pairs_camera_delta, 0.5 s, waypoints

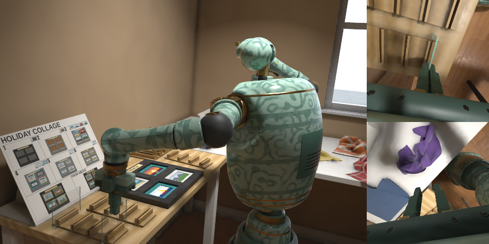R 394 -120 1818, -5 97 23, 50 23 -84, 26. L -203 261 1048, -6 97 24, 92 15 -37, 2. Base. Camera 605, 6 -97 -24

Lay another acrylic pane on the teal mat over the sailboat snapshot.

R: position x=+0 y=+0 z=-1 rotation rx=+0.3 ry=-0.1 rz=+0.3 | L: position x=+5 y=-31 z=+1 rotation rx=-1.0 ry=-0.2 rz=+0.0 grip=-2 | base forward=+0 left=+0 turn_left=+0.0
